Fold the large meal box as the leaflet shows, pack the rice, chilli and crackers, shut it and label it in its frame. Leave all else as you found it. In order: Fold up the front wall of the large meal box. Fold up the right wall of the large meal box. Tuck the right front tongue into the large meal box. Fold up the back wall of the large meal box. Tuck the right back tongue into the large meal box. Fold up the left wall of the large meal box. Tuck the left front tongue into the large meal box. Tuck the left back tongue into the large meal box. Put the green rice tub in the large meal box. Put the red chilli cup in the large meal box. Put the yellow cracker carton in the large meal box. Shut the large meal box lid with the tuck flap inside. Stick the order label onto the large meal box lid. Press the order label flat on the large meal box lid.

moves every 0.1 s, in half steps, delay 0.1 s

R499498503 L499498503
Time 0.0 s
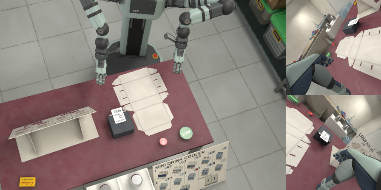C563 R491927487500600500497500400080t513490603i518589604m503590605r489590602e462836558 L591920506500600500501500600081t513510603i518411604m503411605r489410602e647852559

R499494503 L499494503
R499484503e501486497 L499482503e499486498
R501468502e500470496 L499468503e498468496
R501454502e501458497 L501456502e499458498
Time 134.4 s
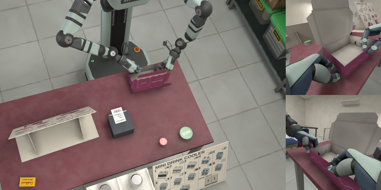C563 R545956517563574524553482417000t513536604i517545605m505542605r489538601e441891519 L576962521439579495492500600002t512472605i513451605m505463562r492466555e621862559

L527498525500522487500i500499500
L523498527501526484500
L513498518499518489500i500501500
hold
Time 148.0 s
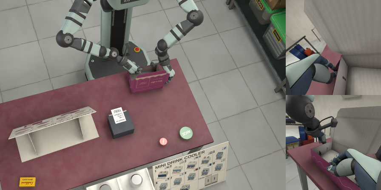C563 R545956517560574530553491416000t513535604i517544605m503542605r490538601e441889518 L584962501483594471414500551000t512465603i514455604m506463554r492466549e611873553

L504500505500506500500t500500499i500500499
L505500506500508500500
Rt498533479m501494498r501497498 L507500510500508500500t500499500
L510498513500512500500
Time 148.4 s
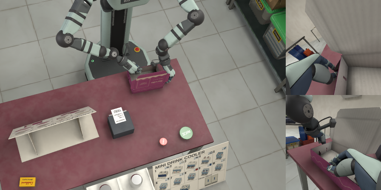C563 R545956517560574530553491416000t513535604i517544605m503542605r490538602e441889518 L585962501482594471415500553000t512466603i514454604m506463555r492466550e612872554

L513498514500516500500
Rm500495497 L517498508500520500500t501498499i501502499
L522500501500522500500
L525498493500526500500t500502500i500500501m500500502r500500501
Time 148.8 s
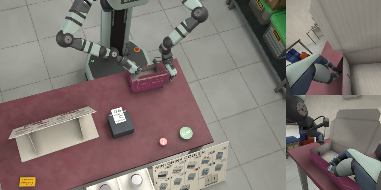C563 R545956517560574530553491416000t513535604i517544605m505542605r490538601e441889518 L587962503480594474422501562000t513466603i514454603m506463555r492466550e618869557

L527498487500528500500t500504501i499498501m500499503r500500503
L527498483500526500500t500505502i499497502m500500503r500500504
L524498480500526500500i499497501m500499503r500500504
L513496476500522500500t500503501r500500503
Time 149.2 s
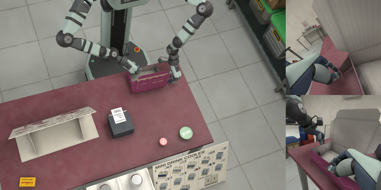C563 R545956517560574530553491416000t513535604i517544605m504542605r490538601e441889518 L593962501475594478435501576000t513468603i514453604m506463558r492466552e623863561

L505498472500518500500i500498500m500500502
L497498469499516503500
L496500471499514503500m499500501
L499500483500508500500m499500501
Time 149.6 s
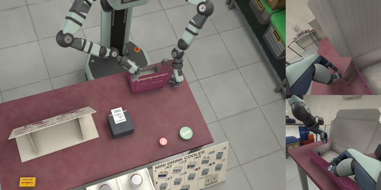C563 R545956517560574530553491416000t513535604i517544605m504542605r490538601e441889518 L594962495472594482448500585002t513471604i513450605m506463560r492466555e623862561

Lm500500501
hold
Lm500501501
L499498503500498500500
L495498504498488501500
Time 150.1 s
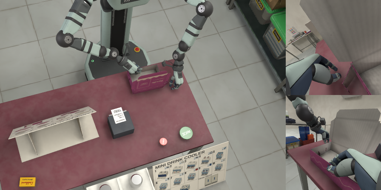C563 R545956517560574530553491416000t513535604i517544605m504542605r490538601e441889518 L594962492471594484451500587002t513471604i514450605m505463561r492466555e622862560

L490498507497478503500m500500501
L487500510497472503500
L487500510495474504500
L485500516493488510500e508514507
